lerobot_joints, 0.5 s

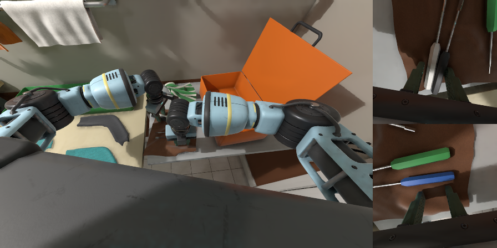R joints 101 2 -98 92 74 -83 77, 402 66 800, 0 -1 -100, 25 -97 1, 39. L joints 93 37 -82 91 72 -85 -49, 531 200 797, 0 0 -100, -98 21 0, 39. Torso joints 415. Base. Head 9 57. Camera 178 11 1308, 53 9 -84, 16 -99 0
{"right_j1.pos": 100.6, "right_j2.pos": 2.2, "right_j3.pos": -97.8, "right_j4.pos": 92.0, "right_j5.pos": 74.3, "right_j6.pos": -83.1, "right_j7.pos": 77.5, "right_grip.pos": 35, "left_j1.pos": 93.0, "left_j2.pos": 36.8, "left_j3.pos": -81.5, "left_j4.pos": 90.7, "left_j5.pos": 71.6, "left_j6.pos": -84.8, "left_j7.pos": -48.7, "left_grip.pos": 35, "t1.pos": 415.0, "forward.pos": 0.0, "left.pos": 0.0, "turn_left.pos": 0.0, "pan.pos": 9.3, "tilt.pos": 57.2}

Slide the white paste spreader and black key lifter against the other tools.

{"right_j1.pos": 100.6, "right_j2.pos": 2.2, "right_j3.pos": -97.8, "right_j4.pos": 92.0, "right_j5.pos": 74.3, "right_j6.pos": -83.1, "right_j7.pos": 77.4, "right_grip.pos": 35, "left_j1.pos": 93.0, "left_j2.pos": 36.8, "left_j3.pos": -81.5, "left_j4.pos": 90.7, "left_j5.pos": 71.6, "left_j6.pos": -84.8, "left_j7.pos": -48.7, "left_grip.pos": 32, "t1.pos": 415.0, "forward.pos": 0.0, "left.pos": 0.0, "turn_left.pos": 0.0, "pan.pos": 9.2, "tilt.pos": 57.2}
